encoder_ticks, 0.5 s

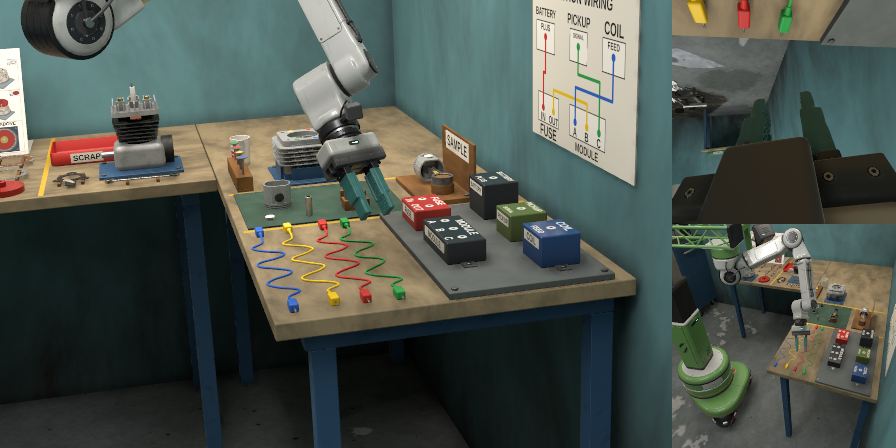R joints -22 117 140 111 -51 8 132, 747 -195 144, 13 -66 -74, 98 20 0, 32. Torso joints 458. Base. Camera 144 -1731 631, 32 90 -30, 94 -34 -5
1802,3374,3638,3313,1467,2137,3551,32,458,0,0,2048

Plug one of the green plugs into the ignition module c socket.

1875,3286,3704,3153,1785,2311,3401,32,459,0,0,2048
